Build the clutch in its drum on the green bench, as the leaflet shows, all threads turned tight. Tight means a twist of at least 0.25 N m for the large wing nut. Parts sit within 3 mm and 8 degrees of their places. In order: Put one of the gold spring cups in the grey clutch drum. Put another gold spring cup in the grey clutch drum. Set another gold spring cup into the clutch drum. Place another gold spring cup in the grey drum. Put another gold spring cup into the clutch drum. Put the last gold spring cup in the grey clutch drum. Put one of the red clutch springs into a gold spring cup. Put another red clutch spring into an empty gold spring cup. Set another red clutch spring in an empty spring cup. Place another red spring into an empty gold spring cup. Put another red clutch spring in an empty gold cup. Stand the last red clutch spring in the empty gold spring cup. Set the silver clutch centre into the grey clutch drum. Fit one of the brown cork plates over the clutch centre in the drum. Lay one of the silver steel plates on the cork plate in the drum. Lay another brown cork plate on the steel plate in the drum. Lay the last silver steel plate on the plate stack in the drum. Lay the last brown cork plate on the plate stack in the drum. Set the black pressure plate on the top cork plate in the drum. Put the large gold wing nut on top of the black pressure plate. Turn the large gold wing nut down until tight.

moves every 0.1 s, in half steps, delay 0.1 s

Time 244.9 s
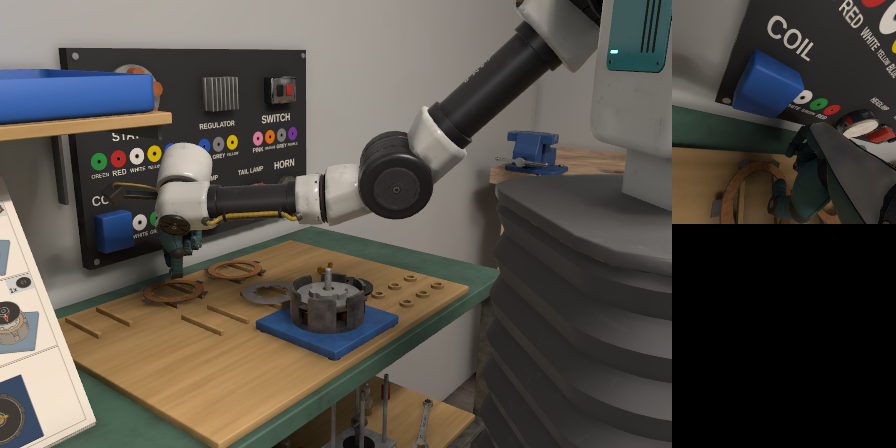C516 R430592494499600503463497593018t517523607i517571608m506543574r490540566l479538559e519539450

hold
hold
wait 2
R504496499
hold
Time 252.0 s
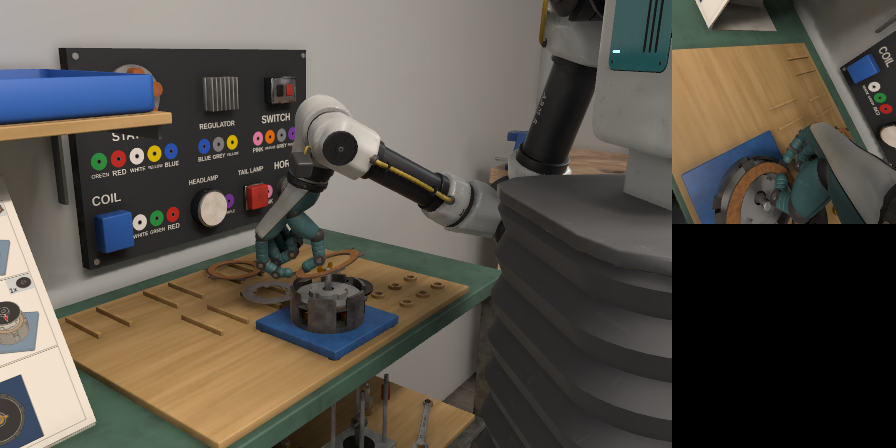C516 R487581459533594500407533518007t518530606i518561608m506544568r490541560l480538556e567557462

hold
hold
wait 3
R497498496
hold
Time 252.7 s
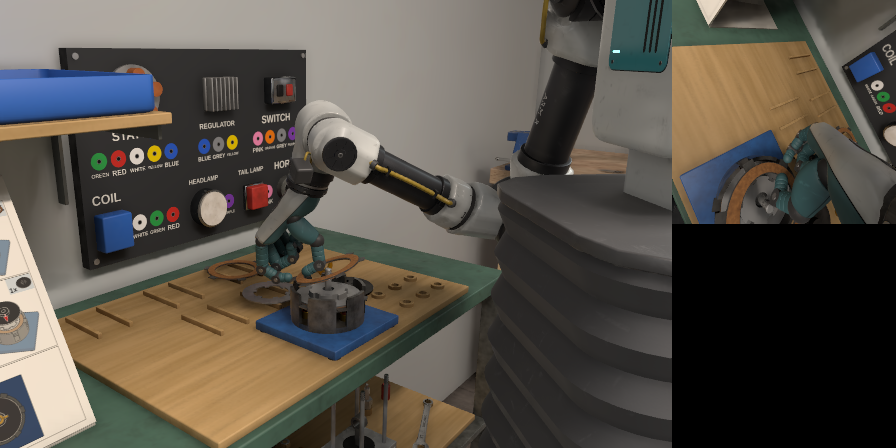C516 R486581459533594499407533518007t518530606i518561608m506544568r490541560l480538556e567557462

hold
hold
R500506498
R500514498
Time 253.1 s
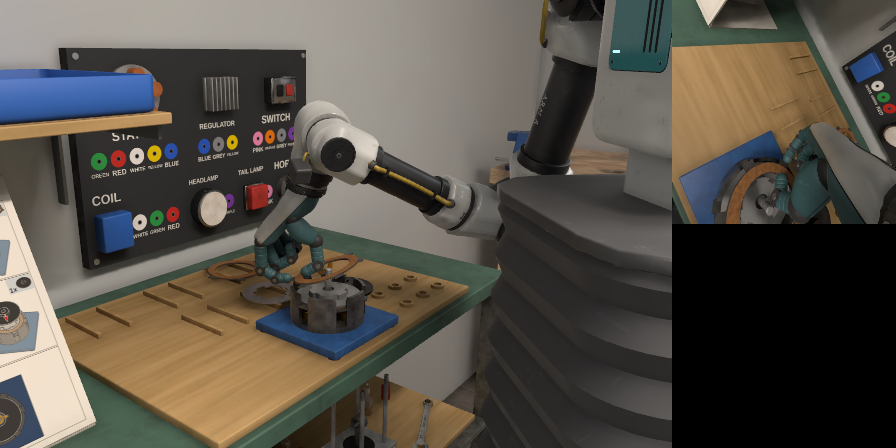C516 R486582459533594499407533518007t518530606i518561608m506544568r490541560l480538556e567557461

R500516498
R500512498
R500506498
hold
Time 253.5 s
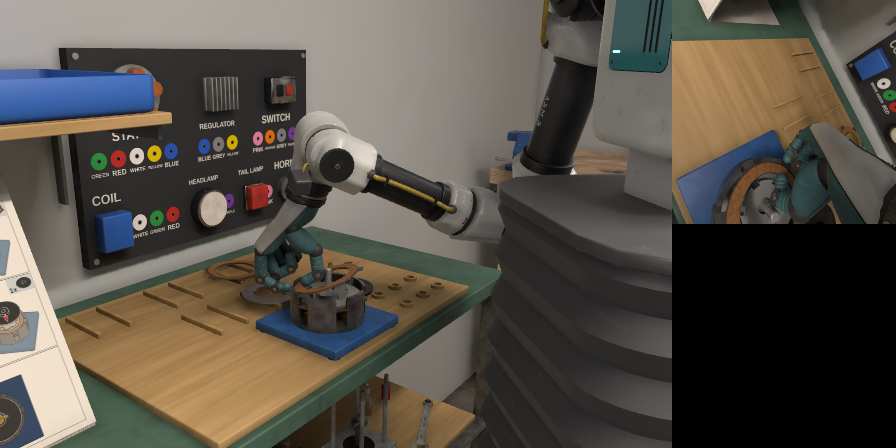C516 R486585459533594499407533518007t518530606i518561608m506544568r490541560l480538556e568558460

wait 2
Rt500501499i500498499l500500501
Rt499500500i500499500l500500501
Rt500498500i500502500l501500500
Rt500495501i500504500l501500500
Rt500495501i499505500
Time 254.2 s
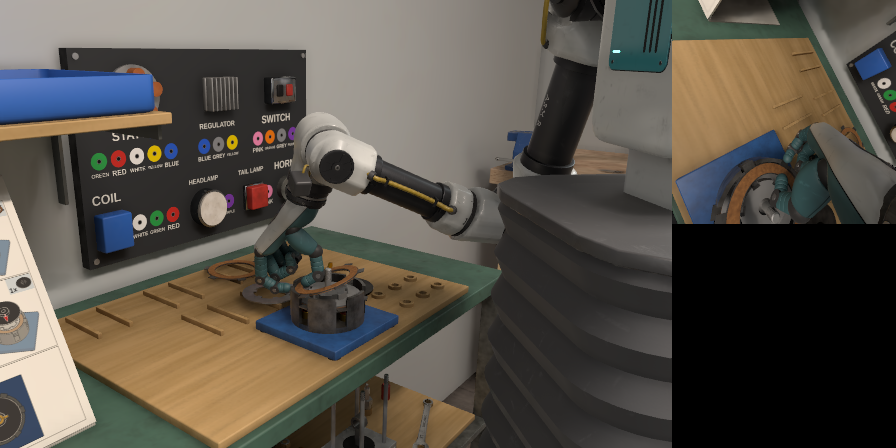C516 R486585459533594499407533518009t517529606i518562608m506544568r490541560l479538557e568558460

hold
Rt500496500
Rt500496499
Rt500495499
hold
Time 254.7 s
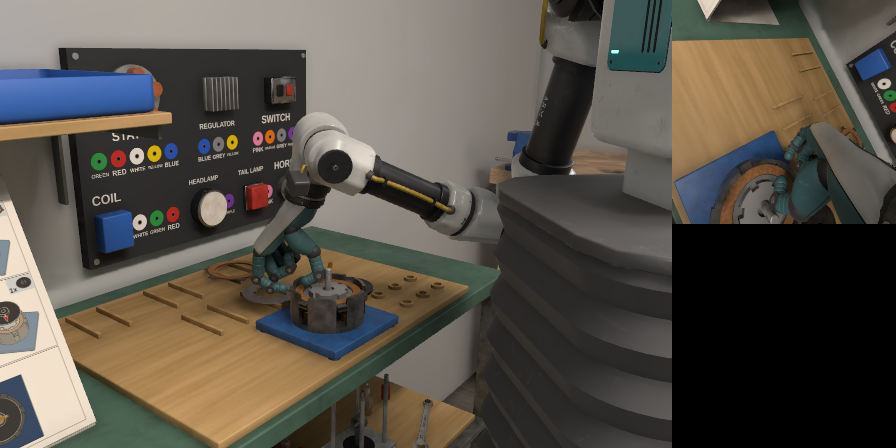C516 R485585459533594499407533518013t517527605i517567608m506544568r490541560l479538557e567558460

Rt500494501
Rt500494501
Rt500494502
Rt500493502
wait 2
R508478497t500492501i500502500m500500503r500500502l500501501
R508460497t500491501m500499505r500499503
R506452497r500498503
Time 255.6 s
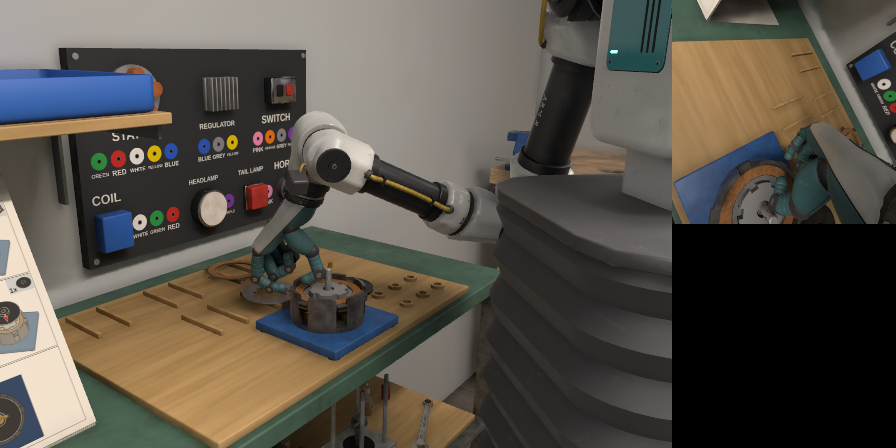C516 R485583459533594499407533518015t516526606i517568608m506544569r490541561l479538557e566557462

R502456498500498502500t500495501m500500503r500499503l500500501
R495470505501494504500t500505500l500500501
R486490514499488508500t500507499m500500501
R477510524500482512500t500505500m500500501r500501502l500501501
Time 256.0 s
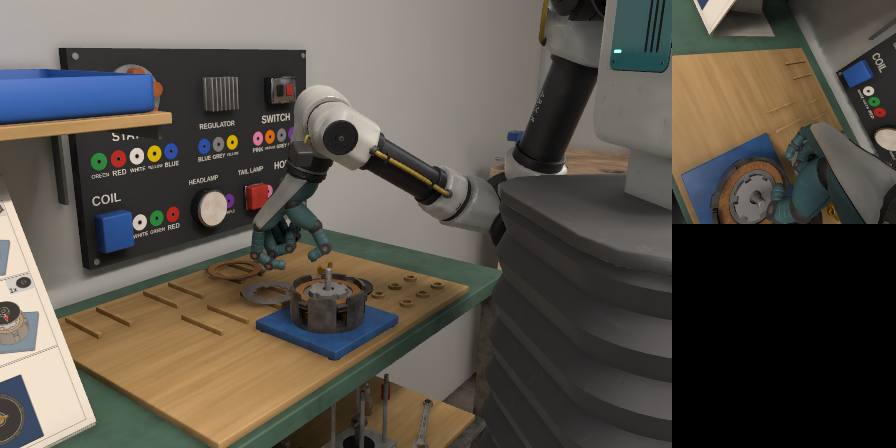C516 R485576460531595500406531515020t517521607i517569608m506544573r490540565l479538559e565555467

R469524533498476516500t500502500
R465528538497472519500t500501500
R463530540495470521500
R463530540495468521500
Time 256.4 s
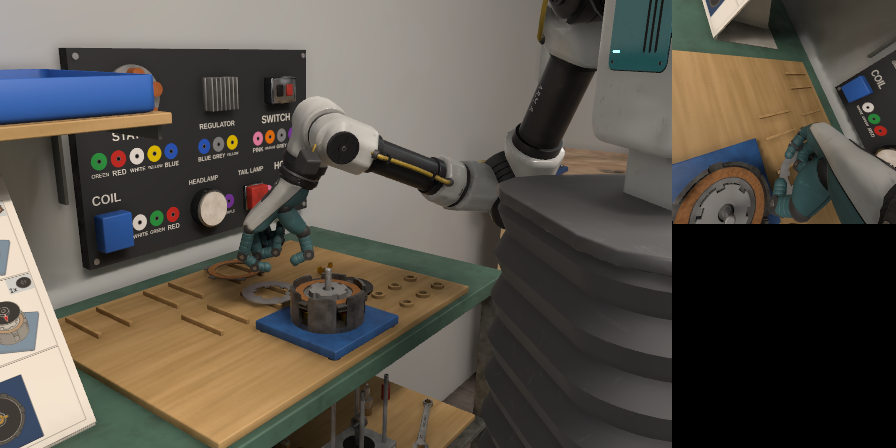C516 R478581468519598504402519497016t517525606i517569608m506543574r490541566l478539559e569547482

R464532542495468521500
R462532542493470521500
R463530540493472519500
R471522535494476517500
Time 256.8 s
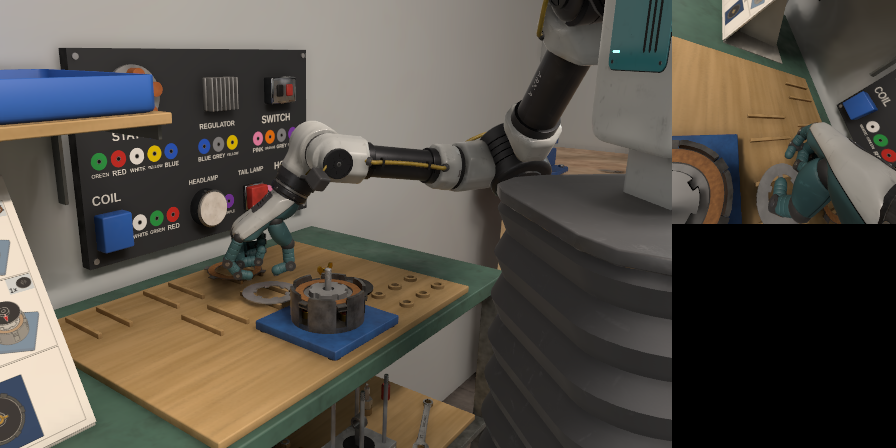C516 R469589477504600502404505473016t517525606i517569608m506543574r490541566l478539559e569539492

R478514526496482513500
R488506512497492509500
R496500501
R502498498500500500500
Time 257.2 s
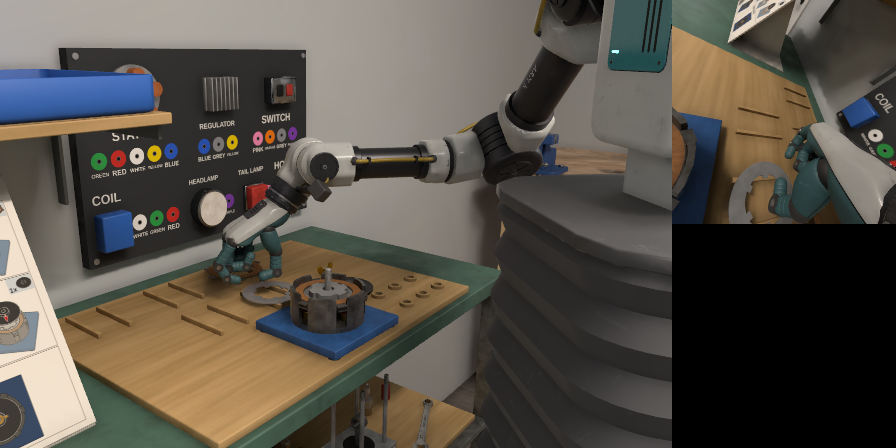C516 R465592481497600499407496463016t517525606i517569608m506543574r490541566l478539559e568537494

hold
hold
R498510498
R496524499
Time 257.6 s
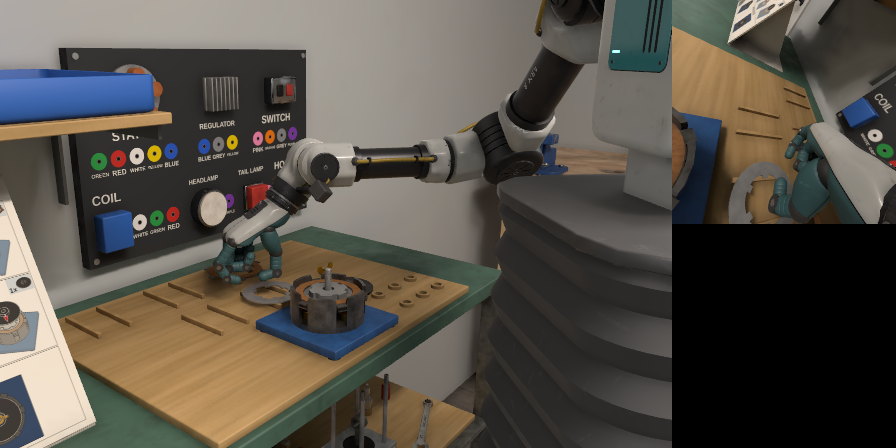C516 R465592481497600499407496463016t517525606i517569608m506543574r490541566l478539559e568538493

R498528498
R500524498
R500512498
hold
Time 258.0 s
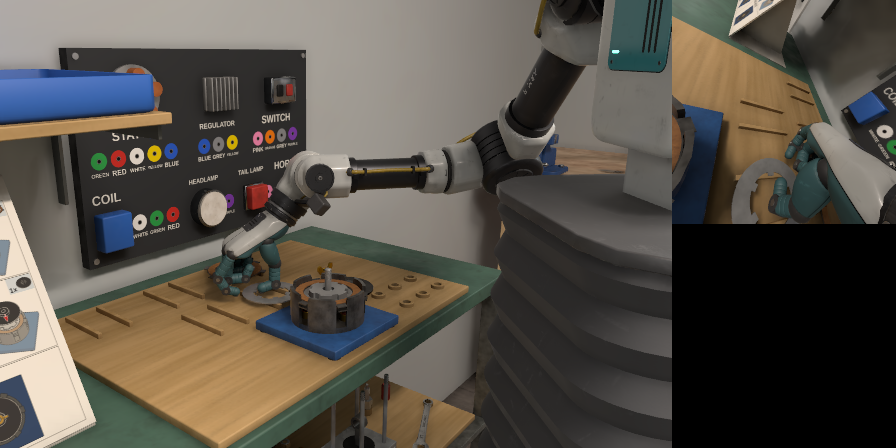C516 R464598481497600498407497463016t517525606i517569608m506543574r490541566l478539559e567541489

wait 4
R500496500
hold
hold
R502498498
hold
Rt501505500i501495500
hold
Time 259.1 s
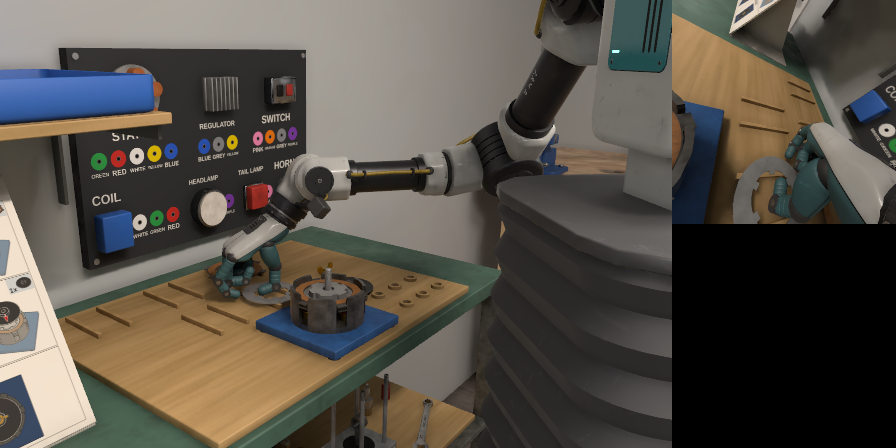C516 R464598482497600499407497463016t517525606i517568608m506543574r490541566l478539559e567541490

Ri500495500
Rt500498500i500495500
Ri500495500
Ri501495500
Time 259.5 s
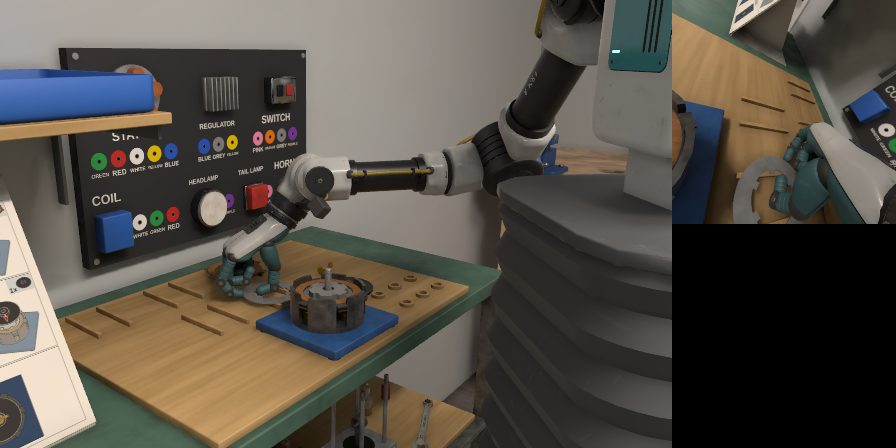C516 R464598482497600499407497463010t517527607i518562608m506543574r490541566l478539559e567541490

Ri501495500
Ri501495500
Ri501495500
Ri500495500
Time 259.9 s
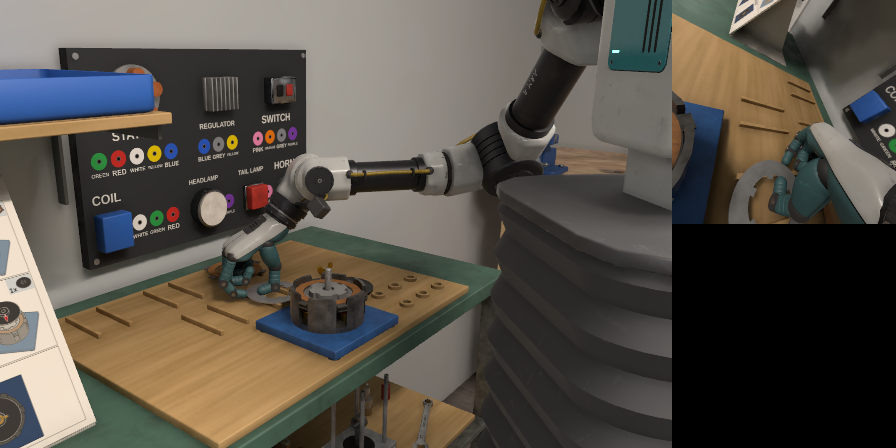C516 R464598482497600499407497463009t517526607i519556608m506543574r490541566l478539559e567541490

Rt500503499i500498498
Rt500505498i500498497m500500498r500500498l501500498
Rt500506498i501497497m500500497r500500497
R500498498t500504499m500500497r500500497l500500498
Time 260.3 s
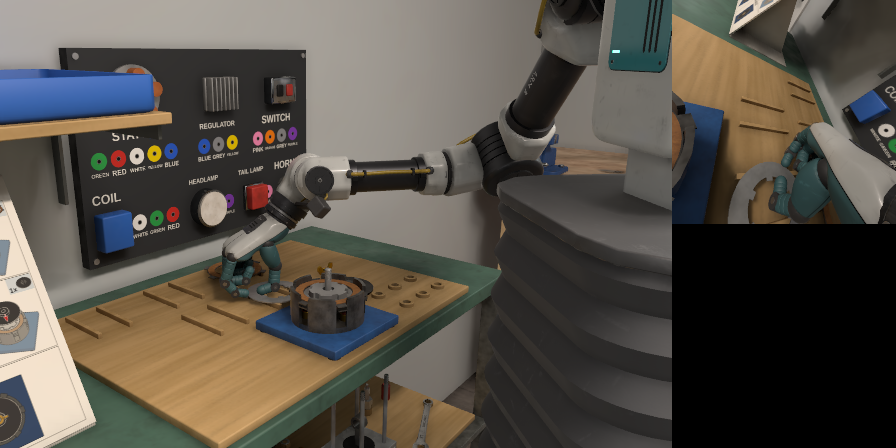C516 R464598482497600499407497463006t517528606i519555608m507544573r490541565l479539558e567541490

Ri501495498m500500497r500500498l500501498
Ri501494498r500500498
hold
Ri501494497l501498500
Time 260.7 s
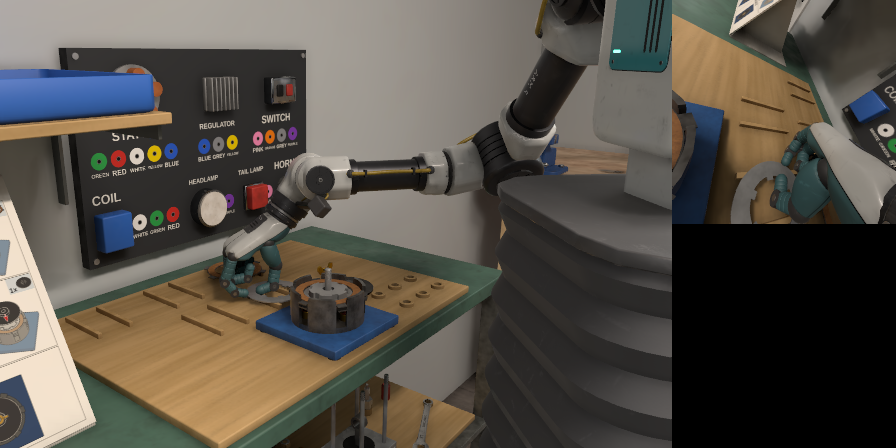C516 R465598482497600499407496463005t517529607i519556609m507544570r490540562l479539556e567541490

hold
hold
Rl501499501
hold
Rl501499502
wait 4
R499488496
R499476496
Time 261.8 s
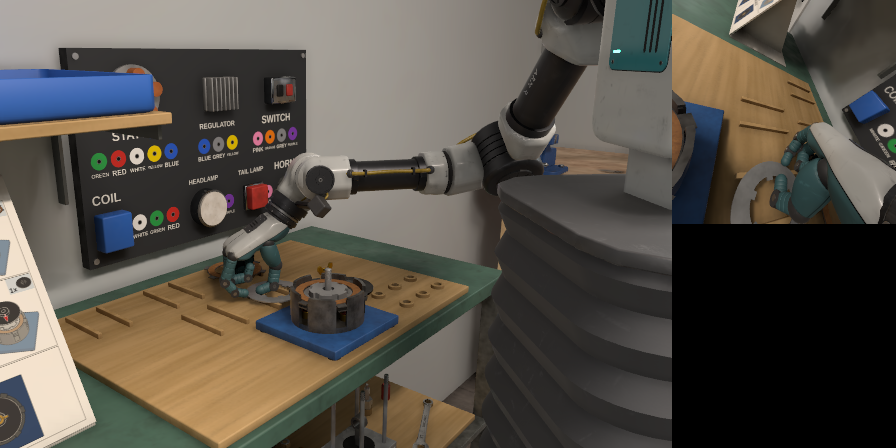C516 R465597482497600499407497463005t517529607i519556609m507544570r490540562l480537558e567540490

R497466496
R500464498
R502474498
hold
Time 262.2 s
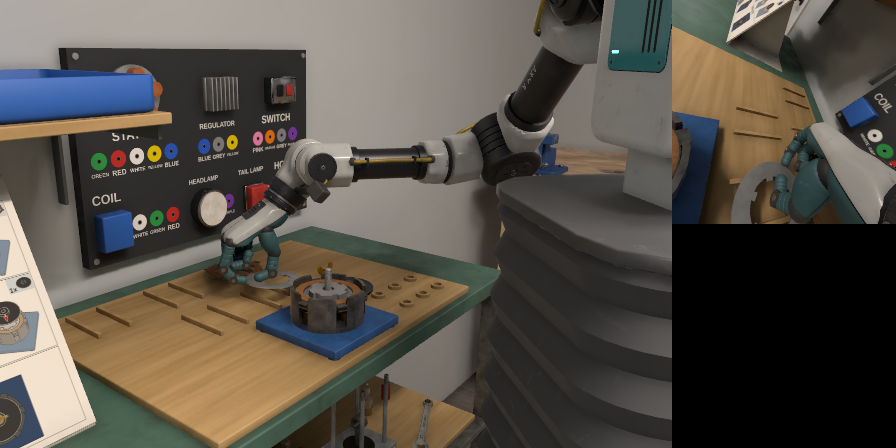C516 R464591481497600499407496463005t517529607i519556609m507544570r490540562l480537558e567537494

hold
hold
R499476496
R501454494
R510450484502498500500
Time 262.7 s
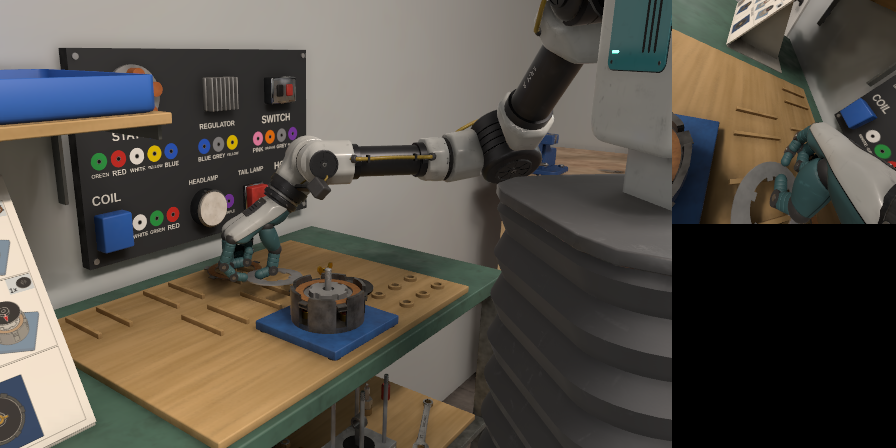C516 R464588481497600498407496463005t517529607i519556608m507544570r490540562l480537558e568534497

R518458471
R531458449504500499500
R542454429506502499500
R550452418506502499500
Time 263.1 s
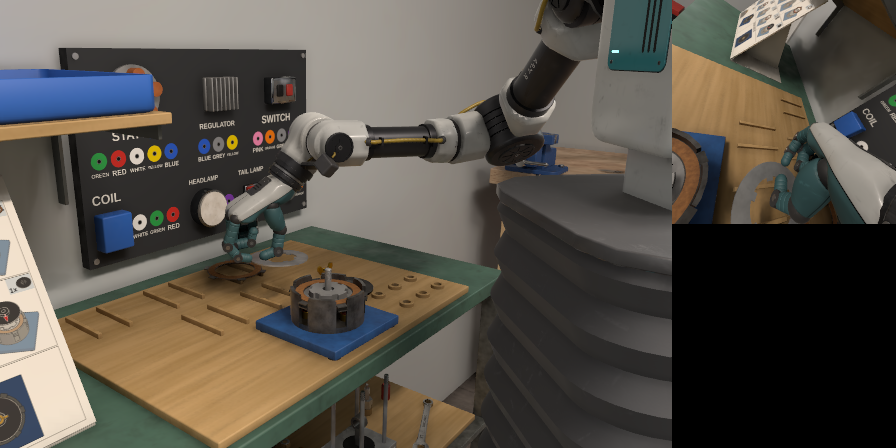C516 R469579474497600501407497463005t517529607i519556608m507544570r490540562l480537558e572530500

R552454415504502499500
R543460425504502499500
R535470438504500499500
R524488456504500499500
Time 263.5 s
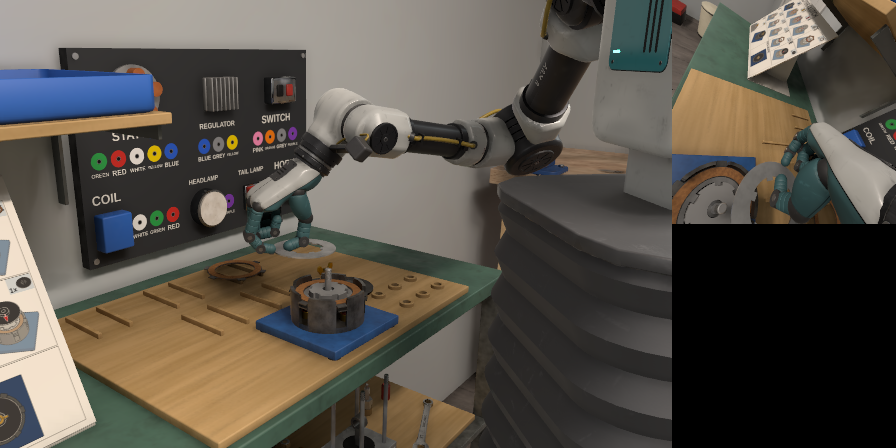C516 R480570458496600504407498465005t517529607i519556608m507544570r490540562l480537558e577538492

R514508474
R506530485
R501546494
R499544496
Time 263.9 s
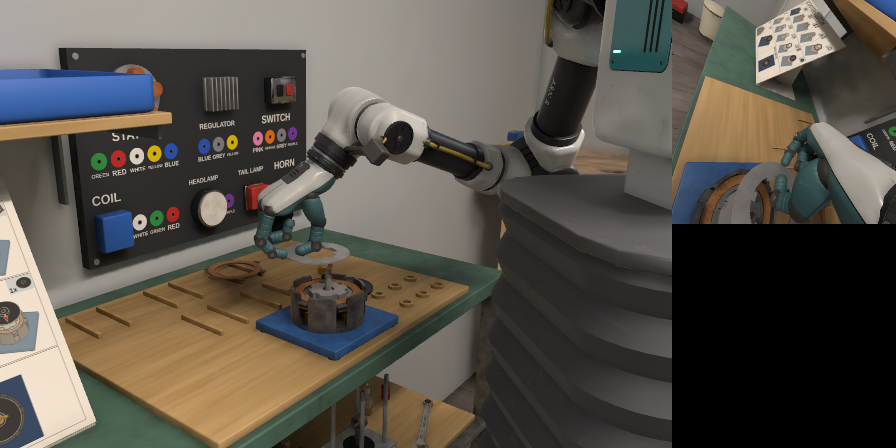C516 R483574453497600506407499465005t517529607i519556608m507544570r490540562l480537558e580548481

R499530496
R501514496
hold
R500498498
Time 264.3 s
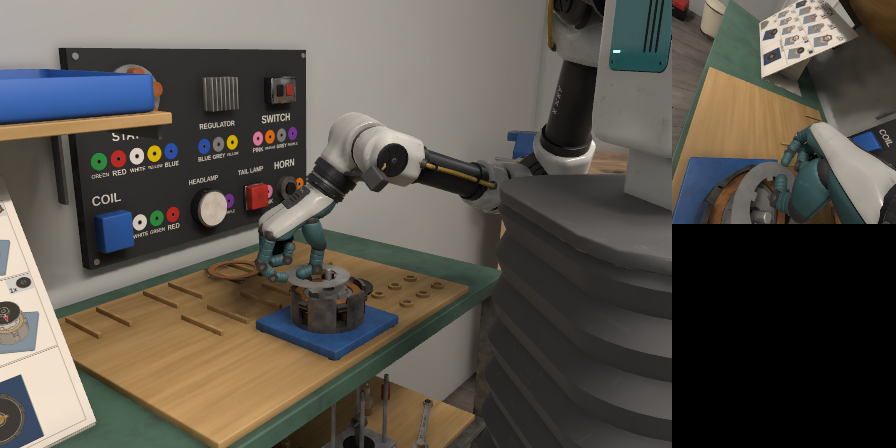C516 R483580453497600506407499464005t517529607i519556608m507544570r490540562l480537558e582550477

hold
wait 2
R497498496
hold
hold
